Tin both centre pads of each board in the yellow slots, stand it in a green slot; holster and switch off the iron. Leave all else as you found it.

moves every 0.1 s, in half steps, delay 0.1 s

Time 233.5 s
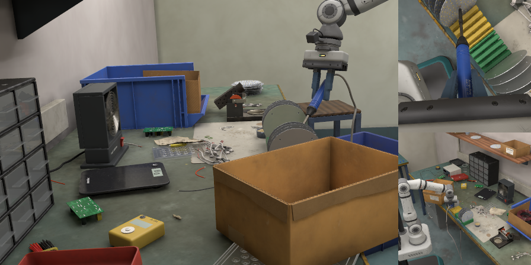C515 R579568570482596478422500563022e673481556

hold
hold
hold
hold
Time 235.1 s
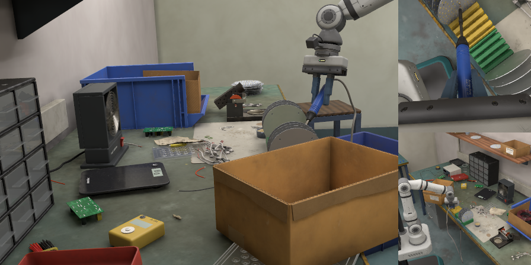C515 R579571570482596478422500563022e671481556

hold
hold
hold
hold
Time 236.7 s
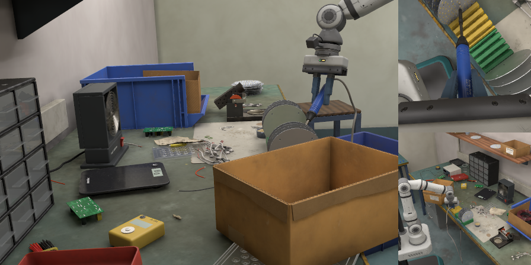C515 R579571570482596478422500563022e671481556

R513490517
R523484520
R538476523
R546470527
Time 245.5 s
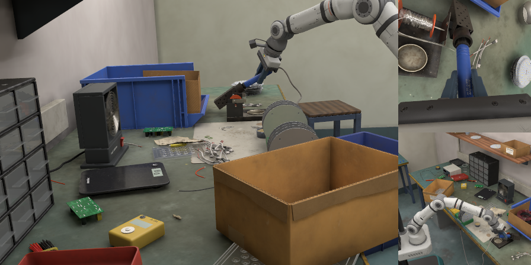C515 R555576712466584543483449585022e628509613

hold
hold
hold
hold
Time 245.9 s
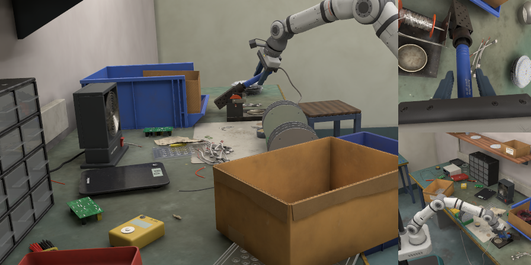C515 R556576712466584543483449585040e628509613

hold
hold
hold
hold
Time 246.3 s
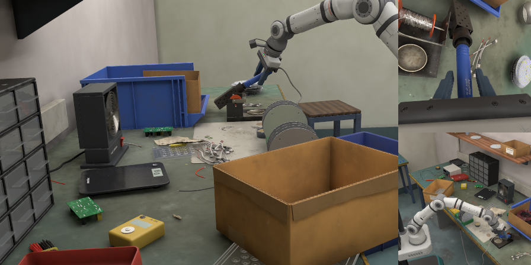C515 R556576712466584543483449585040e628509613

hold
hold
hold
R507486492
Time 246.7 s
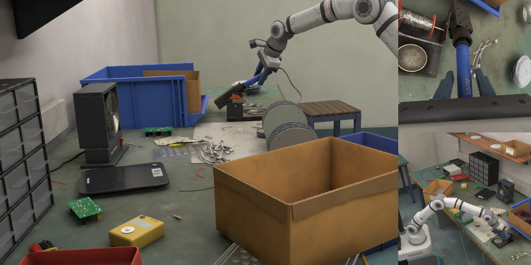C515 R556576712466584543483449585040e628509613

R512470483
R521450471
R523440462500500500479
R522442443497502500500
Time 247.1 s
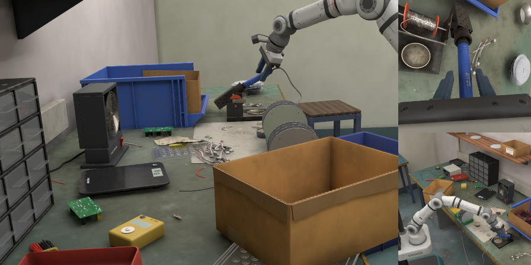C515 R558570709466584543483449585040e631505609

R516454422495504496500
R507474404491506495500
R500490392489506493500
R496498390489506493500
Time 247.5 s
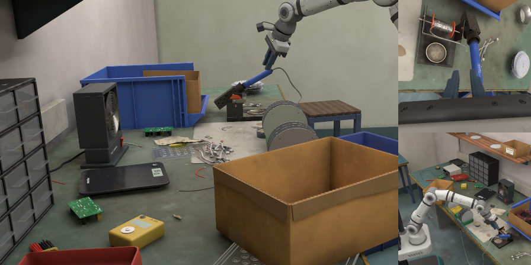C515 R561561693469586541485453587019e636495597

R494498388488508494500
R494500388488508494500
R496500387488506494500
R496500387488506494500
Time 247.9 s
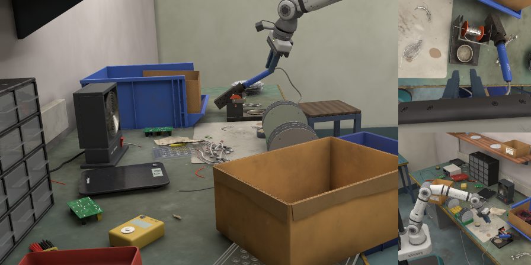C515 R560560669475590536488460591019e640489584

R494500388488508494500
R493500386489508493500
R493500386489506493500
R496498387488506494500
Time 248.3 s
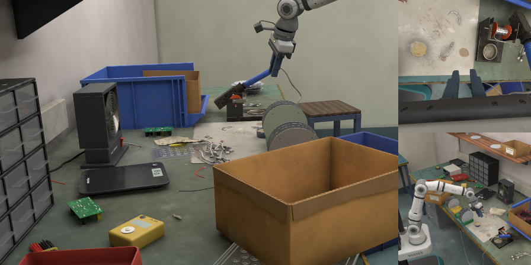C515 R559560645481593530491468594019e644486574

R494500388488508494500
R494500388488508494500
R493500386488506494500
R493498386488506494500
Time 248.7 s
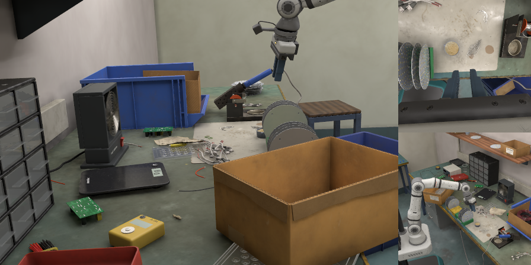C515 R558560617487596523496476597019e648483565

R493498386488508494500
R493500386488508494500
R495500385488506494500
R495500385488506494500
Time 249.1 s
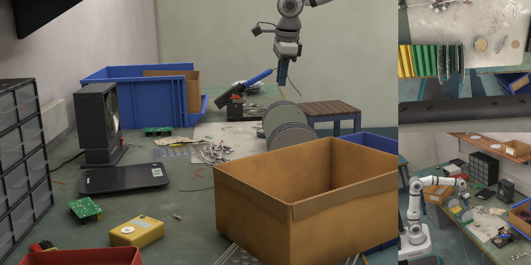C515 R557560596491598517500483599019e649483562

R493500386488506494500
R492502388486508495500
R492506385489508496500
R493512386489506496500
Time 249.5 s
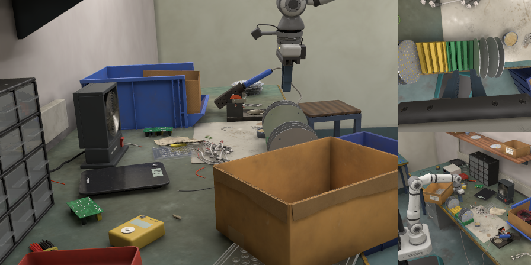C515 R556560569496600508505492600019e648483557

R491518391489504496500
R490524402492504496500
R492526415493502498500
R494520436494502499500
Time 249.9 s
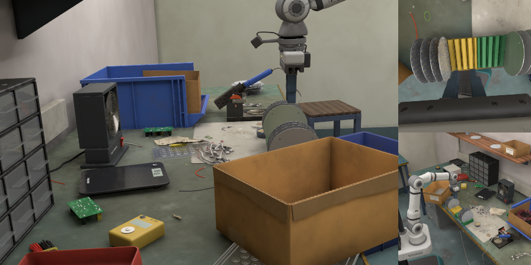C515 R554565547500600503509497600019e643484553

R497514460
R497508480
hold
hold
